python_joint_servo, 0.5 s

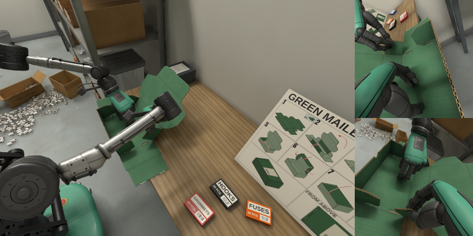R joints 60 19 -35 47 75 -85 -67, 584 -145 873, -12 2 -99, 18 98 -1, 0, tips 14 39 124, 23 50 124, 6 53 126, -10 41 57, -22 41 51. L joints 60 24 -69 71 81 -54 -40, 536 7 817, 1 0 -100, -27 96 0, 40, tips 15 -19 124, 24 -74 126, 6 -74 125, -10 -40 66, -21 -39 60. Torso joints 288. Base. Camera 419 -568 1394, 39 58 -72, 83 -56 1
right.servo_j([1.049, 0.323, -0.618, 0.828, 1.312, -1.491, -1.168])
right.gripper.move(0.000)
right.move_thumb(0.014, 0.039, 0.124)
right.move_index(0.023, 0.050, 0.124)
right.move_middle(0.006, 0.053, 0.126)
right.move_ring(-0.010, 0.041, 0.057)
right.move_little(-0.022, 0.041, 0.051)
left.servo_j([1.038, 0.416, -1.200, 1.240, 1.417, -0.940, -0.699])
left.gripper.move(0.040)
left.move_thumb(0.015, -0.019, 0.124)
left.move_index(0.024, -0.074, 0.126)
left.move_middle(0.006, -0.074, 0.125)
left.move_ring(-0.010, -0.040, 0.066)
left.move_little(-0.021, -0.039, 0.060)
torso.move(0.288)
base.move(0.000, 0.000, 0.000)

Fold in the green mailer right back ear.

right.servo_j([0.857, 0.453, -0.627, 1.223, 1.254, -1.333, -0.937])
right.move_thumb(0.019, 0.068, 0.111)
right.move_index(0.020, 0.038, 0.118)
right.move_middle(0.004, 0.033, 0.114)
right.move_little(-0.021, 0.041, 0.051)
left.servo_j([1.031, 0.403, -1.214, 1.208, 1.406, -0.939, -0.709])
left.gripper.move(0.041)
left.move_thumb(0.016, -0.019, 0.124)
left.move_index(0.023, -0.074, 0.125)
left.move_middle(0.007, -0.076, 0.126)
left.move_ring(-0.010, -0.040, 0.065)
